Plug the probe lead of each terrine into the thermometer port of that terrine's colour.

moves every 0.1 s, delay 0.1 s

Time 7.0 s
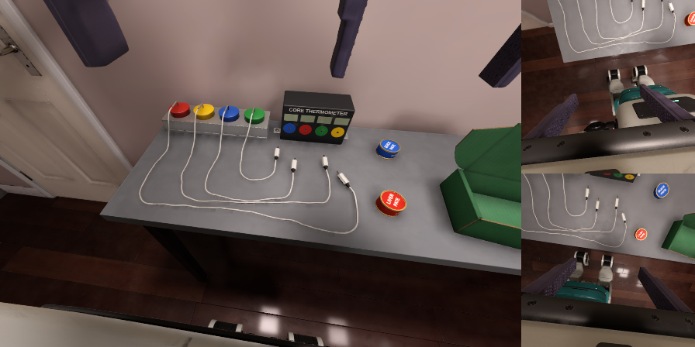C550 R535521295500600500599500487128e589470245 L462509277500600500599500487128e398473254

hold
R498506503501500500500
R496515509503499500500
R494526516505499500500
R492535522507499499500e499504509
R490541526508498499500e496504510
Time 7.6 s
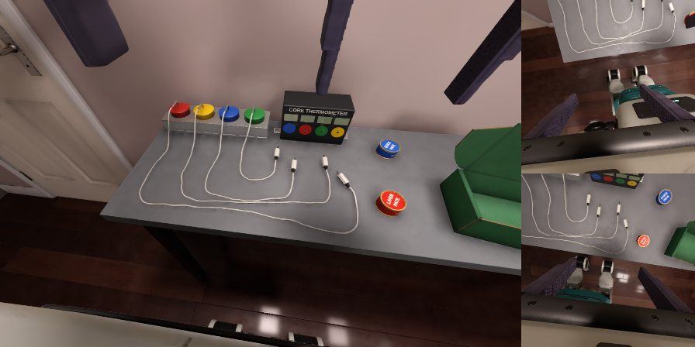C550 R533531301501600507599500489128e589471249 L462509277500600500599500487128e398473254

R488543527509498499500e495505512
R489544527510498500500e495506514
R489544527510498500500e493505515
R489543527510498500500e490506516
R488543527510498499500e486507517
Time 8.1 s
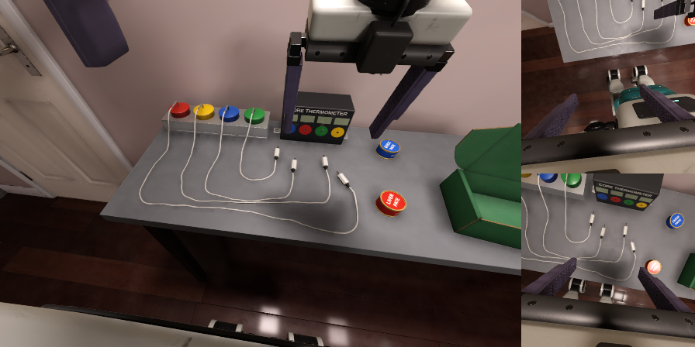C550 R527556316502597524600500492128e585474257 L462509277500600500599500487128e398473254

R488543527510497500500e483507518
R489543527509497500500
R489542527509498500500
R489540526509498500500
R491533521508498500500e484514519
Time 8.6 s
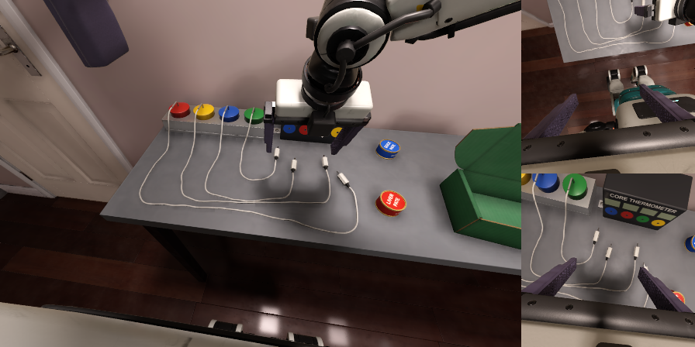C550 R521577329501592538600500497128e576478266 L462509277500600500599500487128e398473254

R494524515506499500500e491514516
R497513509e494509509
R499504504e497503503
R500500501501500500500e499501500
R500500500
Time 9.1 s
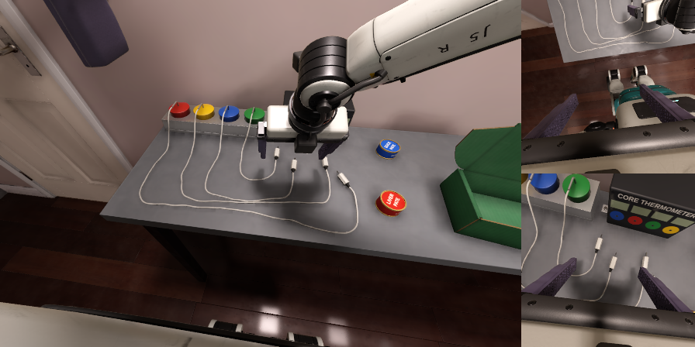C550 R519586335501590544600500498128e571484272 L462509278500600500599500487128e398473254

hold
R500500500500500500460
R502503501498504500460
R505508502495509500460
R507511503493512501500
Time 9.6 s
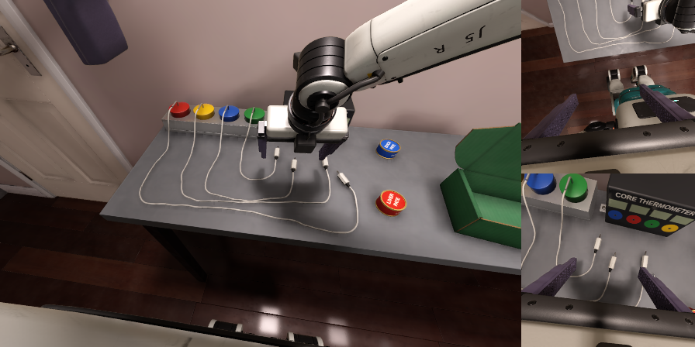C550 R520587335504591541600500491128e570485274 L462509277500600500599500487128e398473254

R507512503493512501500
R504509501495509501460
R501504500497504500460
R500500500499501500460
R501500500500500500460
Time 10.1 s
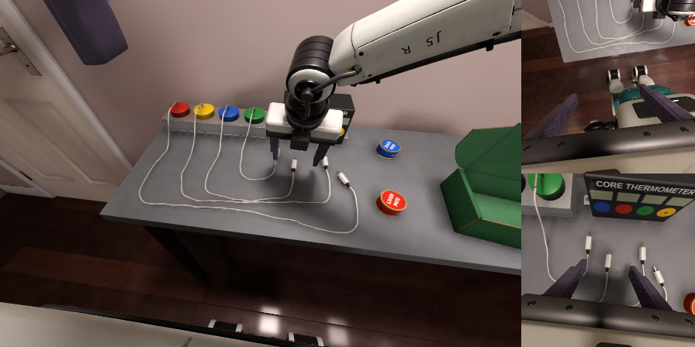C550 R522591336507594533598500478073e569489277 L462509277500600500599500487128e398473254

R501500500501500500461
hold
hold
hold
hold
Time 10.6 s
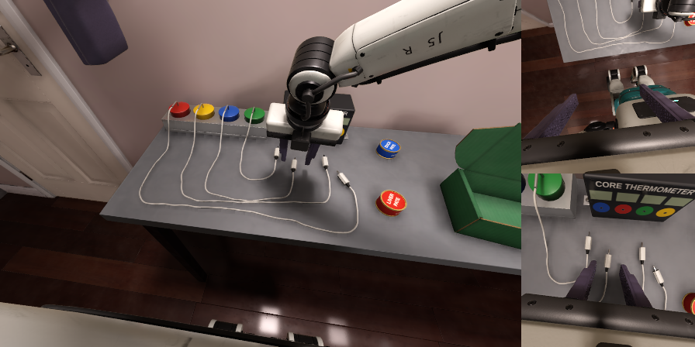C550 R522591336507594534598500478034e570489277 L462509277500600500599500487128e398473254

R500507503e502508506
R501514505e505516510
R502519507499500500500e503517511
R501520507e502518511
R501517506e503517509
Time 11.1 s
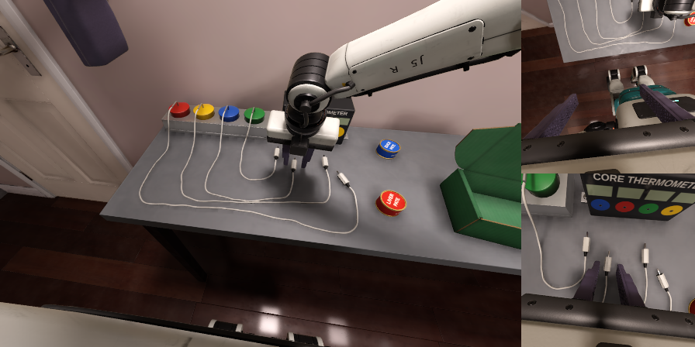C550 R522599339508594533598500478034e571496281 L462510277500600500599500487128e398473254

R501512504e504514506
R501506503e502507503
Re501502501
R500500500
hold
R500500500500500500466
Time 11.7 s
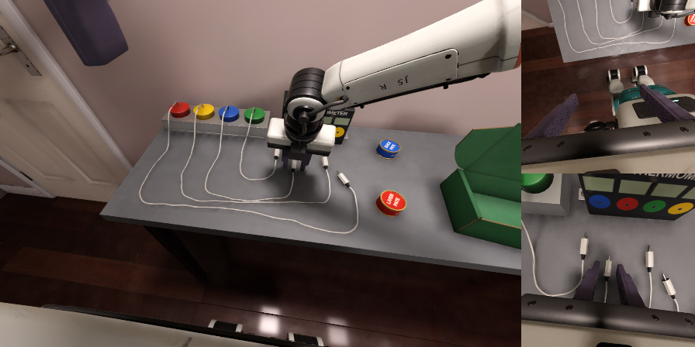C550 R522602340508594533598500478034e572500283 L462509277500600500599500487128e398473254

hold
hold
hold
hold
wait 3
R499490500
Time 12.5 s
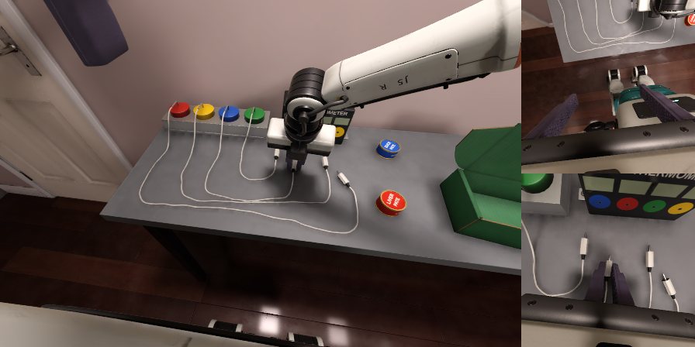C550 R522602340508594533598500478014e572500283 L462509278500600500599500487128e398473254

R498480502500499500500
R496475514500496500500
R493477527500495500500
R493487534500495500500
R495497535501496500500
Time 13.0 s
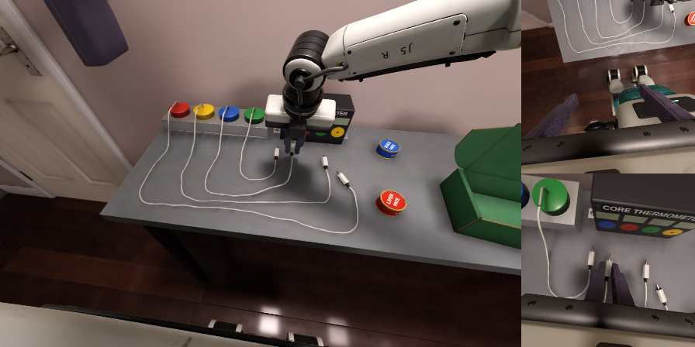C550 R520591350505594533599500485014e571501284 L462509278500600500599500487128e398473254

R498501529
R500501520501499500500
R501500510
hold
R500500500
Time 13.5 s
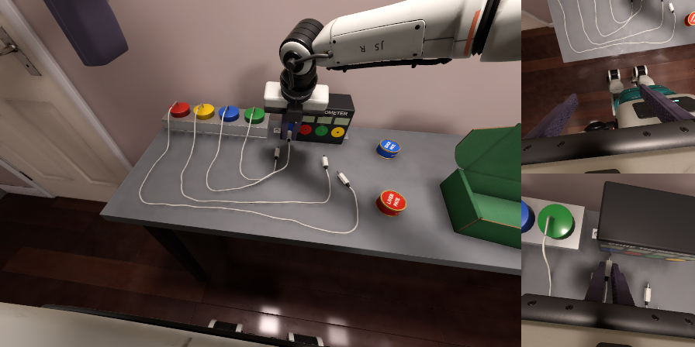C550 R519592359505594534599500487014e568506286 L462509277500600500599500487128e398473254

hold
hold
R500501503
R501501506
R501501508
R501500510
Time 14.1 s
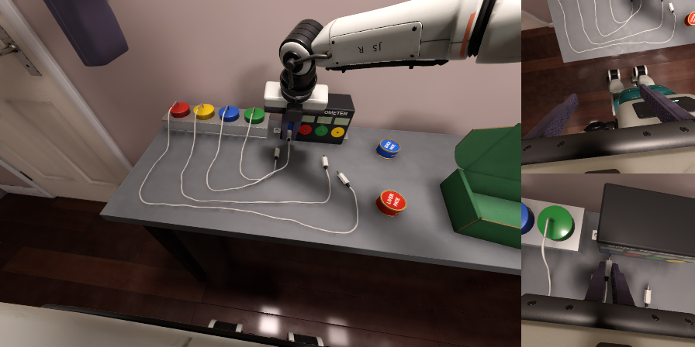C550 R520592361505594534599500487014e567507287 L462509277500600500599500487128e398473254

R501500507
hold
hold
hold
R501500506501500500500
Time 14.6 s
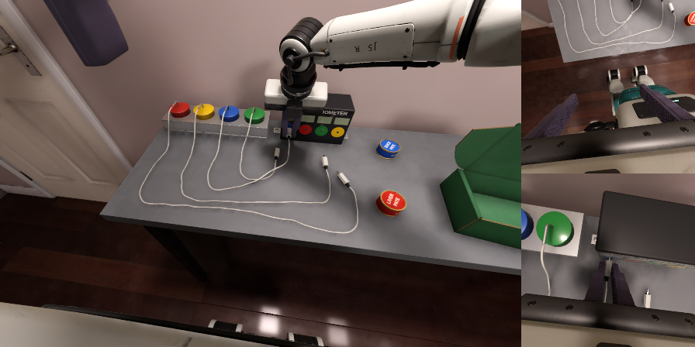C550 R520592363505594534599500487014e566508288 L462509278500600500599500487128e398473254

R501500510
R501500512502500500500
R502500513
R501500510503500500500
hold
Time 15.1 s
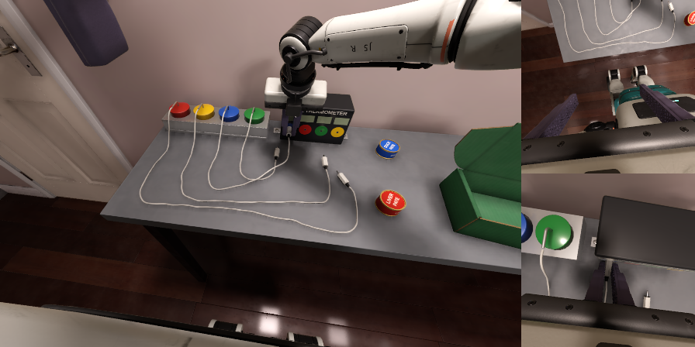C550 R520592365505594533599499487014e565510289 L462509278500600500599500487128e398473254

hold
R502500512
R502500513
hold
hold
R501500509503500501500
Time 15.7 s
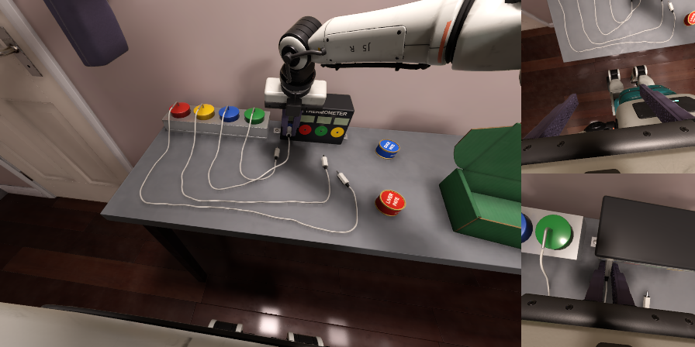C550 R520592365505594533599499487014e565510289 L462509278500600500599500487128e398473254

R500500505502500501500
R500500501500500501500
R499500499
hold
R499500499
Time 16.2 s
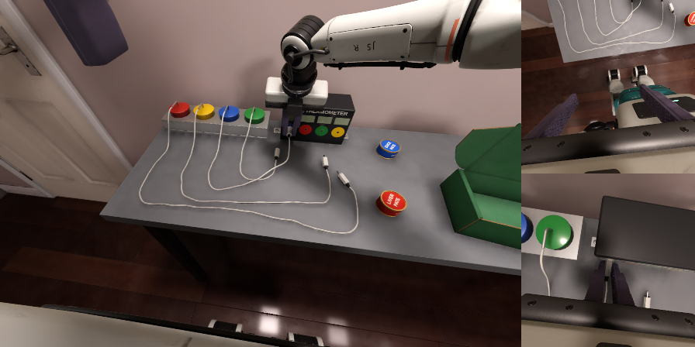C550 R520592364504594533599500487014e566509288 L462509278500600500599500487128e398473254

R499500499499500500500
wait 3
R500500499500500500521
hold
R500500500
hold
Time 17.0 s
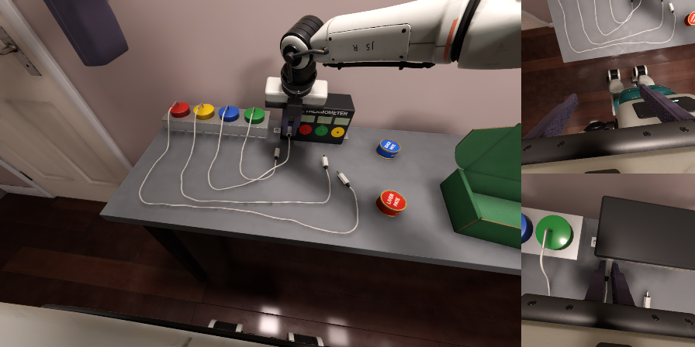C550 R520592364504594533599500487014e566510288 L462509277500600500599500487128e398473254

R500499499
R500497499
R500489496
R502482491e505484494
R510479482e516477489
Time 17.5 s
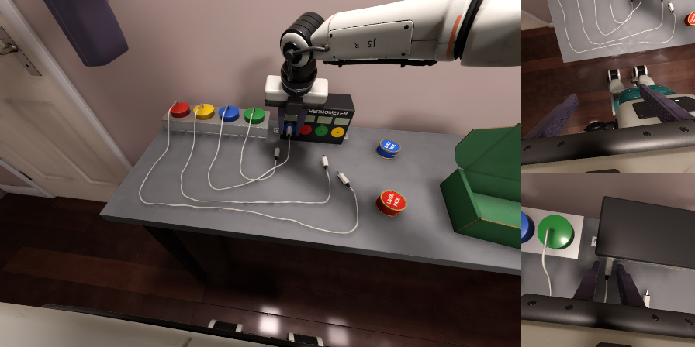C550 R520589363504594533599500487035e567506286 L462509277500600500599500487128e398473254

R519482473500499500500e529475484
R527490468500494500500e540479480
R531498466500490500500
R533501465500487500500
R533502465499486500500
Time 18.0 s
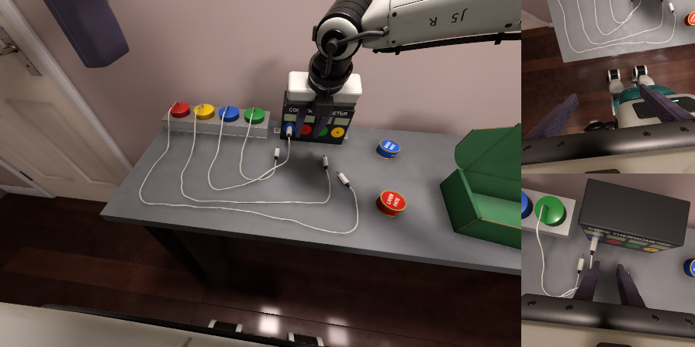C550 R533583347501594534600500497035e589496275 L462509278500600500599500487128e398473254

R533503465499487500500
R533504465500487500500
R530511468500487500500
R525517472499488500500e535519476
R518518480499492499500e525520485
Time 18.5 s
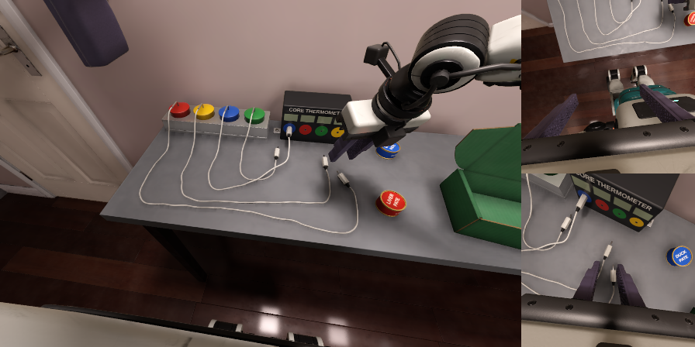C550 R550586329491594534597501523035e613501260 L462509278500600500599500487128e398473254

R511515488500495499500e514513492
R505508495
hold
R500500500499500500500
hold
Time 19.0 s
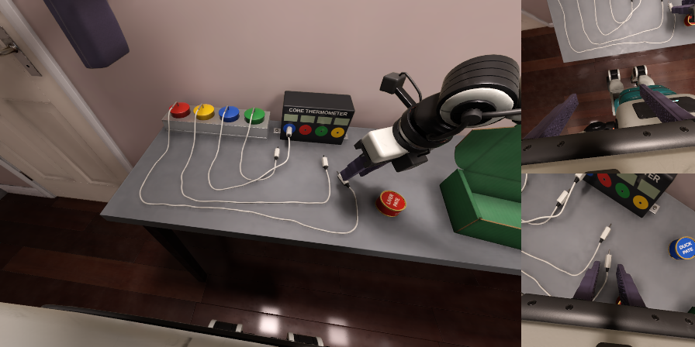C550 R554592324490594533596500529035e617505257 L462510277500600500599500487128e398473254

hold
R499507503
R499514505500499500500
R498519506e499512509
R498519507e499516510
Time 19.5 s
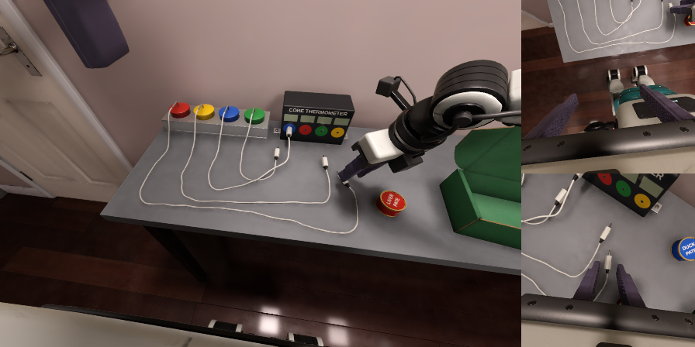C550 R554595325489594532595500530035e616507260 L462510278500600500599500487128e398473254

R499517506e499514508
R499512504e498508506
R499506502e499504503
hold
hold
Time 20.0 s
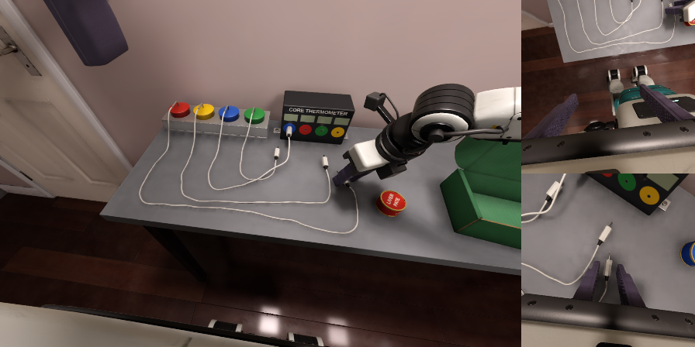C550 R553602328489594532595500530035e615511263 L462509278500600500599500487128e398473254

hold
R500500500500499500465
hold
hold
hold
hold
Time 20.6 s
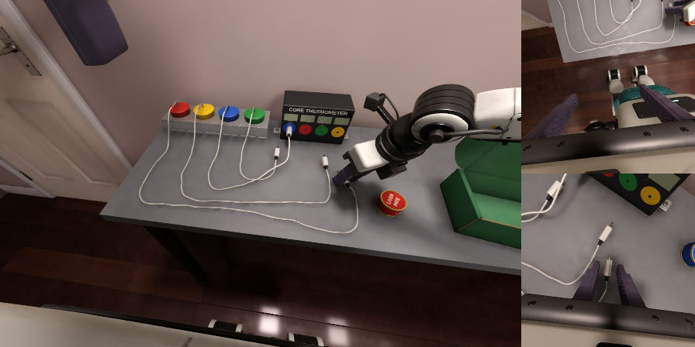C550 R553602328489594532595500531020e615511263 L462509278500600500599500487128e398473254

hold
hold
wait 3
R501489497500501500500
R501478496500502500500
R494471502500508500500
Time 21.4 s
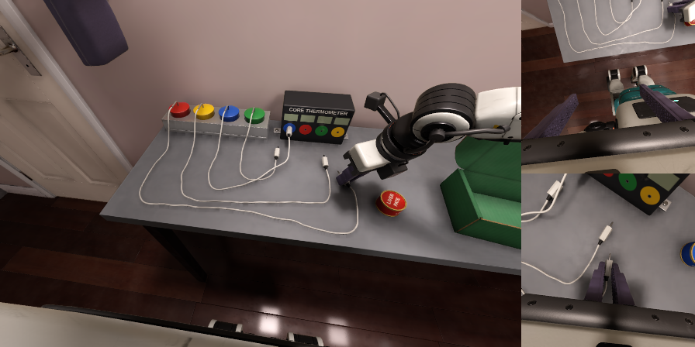C550 R553599327489594533595500530014e616510261 L462509278500600500599500487128e398473254

R484471512500514499500
R474481525500517499500
R468493534500517500500e455489535
R466498538500517500500
R467499539501517500500
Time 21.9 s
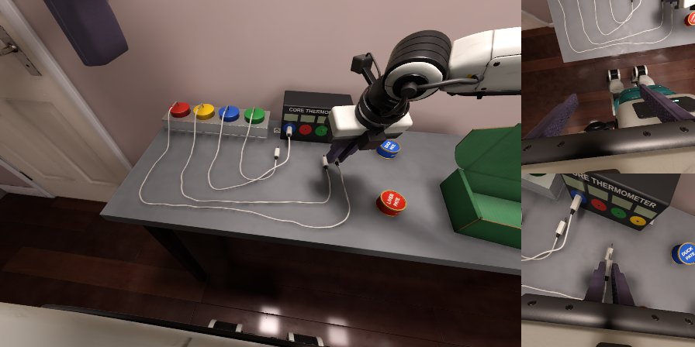C550 R541589338500594533600499503014e596503275 L462509277500600500599500487128e398473254

R472504537501512501500
R481508534501507501500
R492509527
R499506519
R502503510
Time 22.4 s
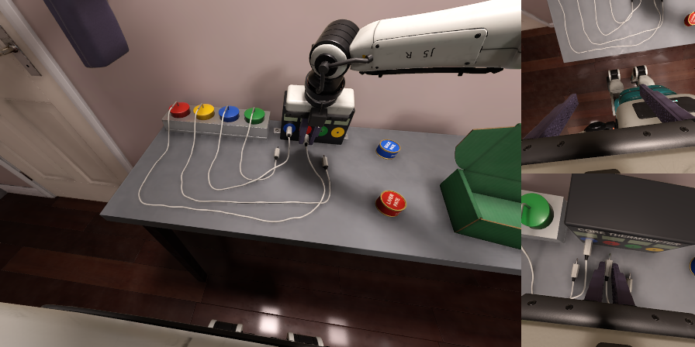C550 R531592356505594533599500487014e581509285 L462509277500600500599500487128e398473254

hold
hold
hold
R501500503
R502501506
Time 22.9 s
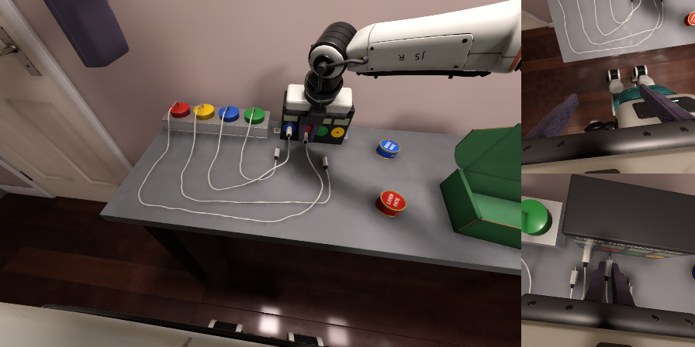C550 R531592358504594534599500487014e581510285 L462509278500600500599500487128e398473254

R501501509
R501500510501500499500
R502500509
hold
hold
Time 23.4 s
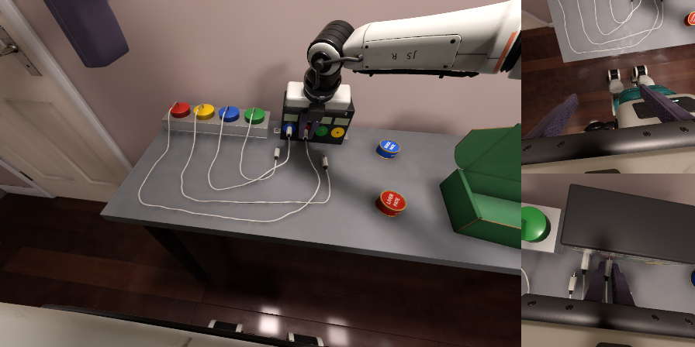C550 R531592361505594534599499487014e579511286 L462509278500600500599500487128e398473254

hold
R501500506501500500500
R502500511502500500500
R502500513
R502500514503500500500
hold
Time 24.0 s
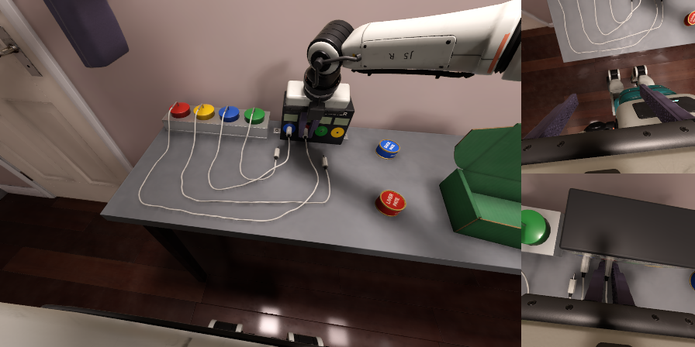C550 R532592363505594534599499487014e578512287 L462509278500600500599500487128e398473254

R502500511
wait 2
R502500513504500500500
R502500515
R502500515505500500500
R502500515505500500500
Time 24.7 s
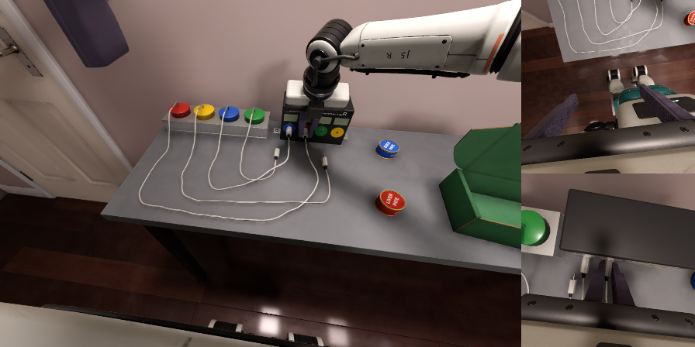C550 R532592363505594534599499487014e578512288 L462509278500600500599500487128e398473255

R502500510503500500500
R501500505502500501500
R500500502501500501500
R500500499
hold
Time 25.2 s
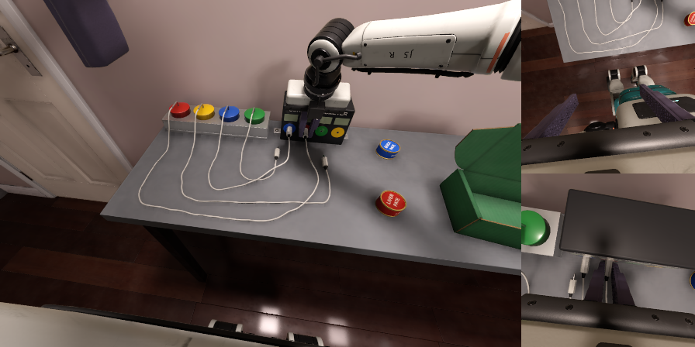C550 R532592362505594534599500487014e579512286 L462509278500600500599500487128e398473254

R500500499500500500500
hold
hold
R500500500500500500520
hold
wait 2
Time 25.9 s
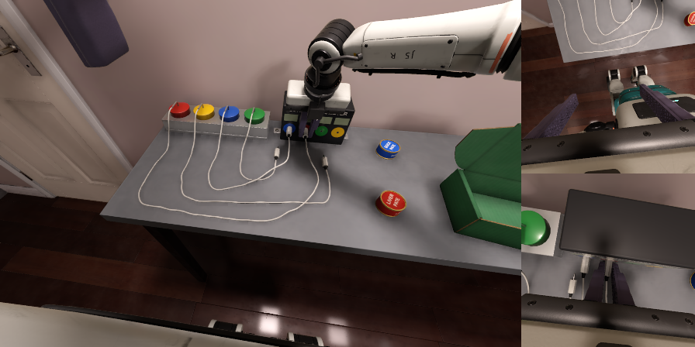C550 R532592362505594534599500487033e579512286 L462509277500600500599500487128e398473254

R500499500
R500496499
R500488495
R502480488e506483492
R509480475500501500500
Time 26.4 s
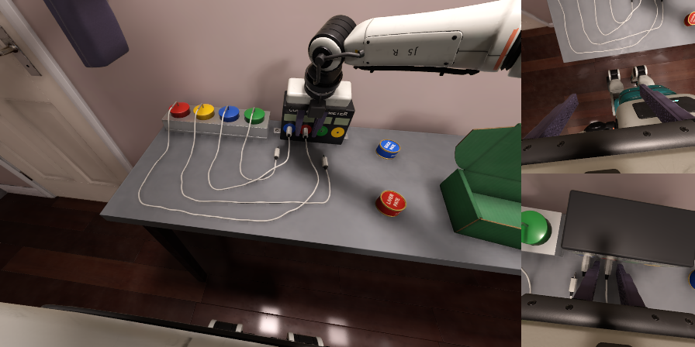C550 R532590361505594534599500487034e579510286 L462509277500600500599500487128e398473254

R517487463500502500500
R522501460500503500500
R523514462499504500500
R517519471
R511517482499502500500
